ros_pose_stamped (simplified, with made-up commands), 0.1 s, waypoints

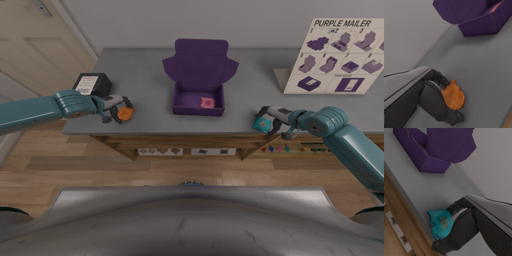R 431 -326 774, 0 0 -100, 96 26 0, 82, tips 15 2 124, 22 101 126, 4 96 125. L 489 314 774, 0 0 -100, -97 26 0, 74, tips 15 -3 124, 21 -92 125, 4 -91 125. Base. Head 0 63. Camera 157 0 1278, 45 0 -89, 0 -100 0
right_pose: {position: {x: 0.4308, y: -0.3258, z: 0.7740}, orientation: {x: -0.607, y: -0.795, z: -0.001, w: 0.000}}
right_gripper: {position: 0.0816}
right_thumb: {thumb_x: 0.0147, thumb_y: 0.0019, thumb_z: 0.1238}
right_index: {index_x: 0.0218, index_y: 0.1011, index_z: 0.1258}
right_middle: {middle_x: 0.0036, middle_y: 0.0960, middle_z: 0.1247}
left_pose: {position: {x: 0.4890, y: 0.3145, z: 0.7743}, orientation: {x: 0.608, y: -0.794, z: 0.001, w: 0.002}}
left_gripper: {position: 0.0736}
left_thumb: {thumb_x: 0.0151, thumb_y: -0.0027, thumb_z: 0.1244}
left_index: {index_x: 0.0211, index_y: -0.0917, index_z: 0.1254}
left_middle: {middle_x: 0.0037, middle_y: -0.0910, middle_z: 0.1248}
base: {forward: 0.0000, left: 0.0000, turn_left: 0.000}
head: {pan: 0.000, tilt: 1.101}

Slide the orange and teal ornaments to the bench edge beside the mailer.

right_pose: {position: {x: 0.4104, y: -0.3258, z: 0.7760}, orientation: {x: -0.607, y: -0.795, z: -0.016, w: -0.011}}
right_gripper: {position: 0.0908}
right_thumb: {thumb_x: 0.0147, thumb_y: -0.0051, thumb_z: 0.1248}
right_index: {index_x: 0.0208, index_y: 0.1057, index_z: 0.1239}
right_middle: {middle_x: 0.0037, middle_y: 0.0991, middle_z: 0.1247}
left_pose: {position: {x: 0.4431, y: 0.3151, z: 0.7744}, orientation: {x: 0.612, y: -0.791, z: -0.001, w: 0.001}}
left_gripper: {position: 0.0726}
left_thumb: {thumb_x: 0.0151, thumb_y: -0.0037, thumb_z: 0.1244}
left_index: {index_x: 0.0210, index_y: -0.0906, index_z: 0.1255}
left_middle: {middle_x: 0.0038, middle_y: -0.0907, middle_z: 0.1249}
base: {forward: 0.0003, left: 0.0000, turn_left: 0.000}
head: {pan: -0.006, tilt: 1.099}
